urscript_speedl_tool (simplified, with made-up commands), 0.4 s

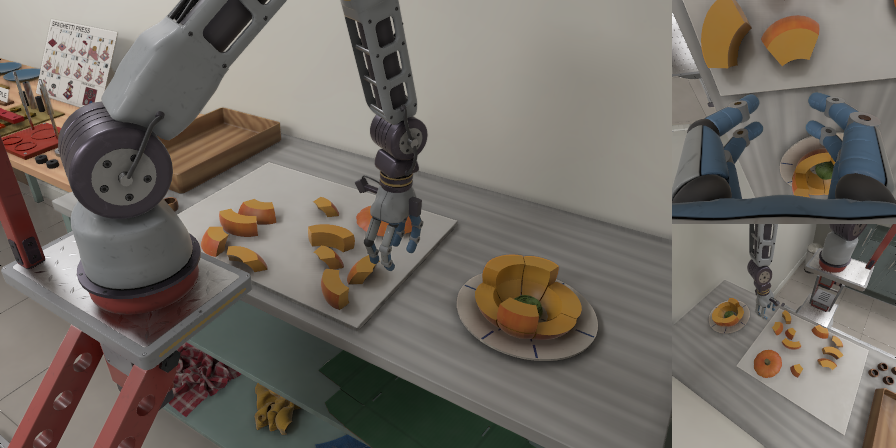R 100 637 899, 0 100 1, 63 -1 77, 54, tips 18 -35 146, 18 35 147, -18 35 146, -18 -35 146. Base. Camera 751, -1 54 84, 100 2 0

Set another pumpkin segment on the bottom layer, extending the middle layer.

speedl(in_tool([0.107, -0.103, 0.035, 0.01, -0.01, 0.74]), a=5)
rq_move(144)
set_thumb([0.000, 0.000, 0.000])
set_index([0.000, 0.000, 0.000])
set_middle([0.000, 0.000, 0.000])
set_ring([0.000, 0.000, 0.000])
set_base([0.000, 0.000, 0.000])
